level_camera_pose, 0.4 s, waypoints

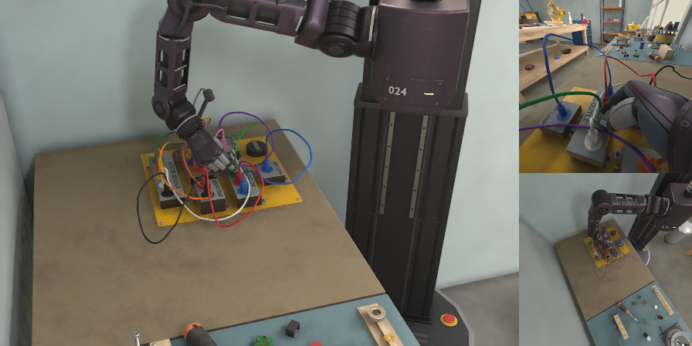R -67 783 1225, 63 77 12, 21 -2 -98, 0, tips 15 32 104, 13 49 106, 6 38 52, -9 36 47, -18 35 43. Base. Camera 829, -1 55 84, 100 1 0
R483696556563577512521498402000t500500500i500500500m500500500r500500500l500500500 B500500500

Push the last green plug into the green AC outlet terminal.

R484697557564577492490498401000t503532482i508465478m500499501
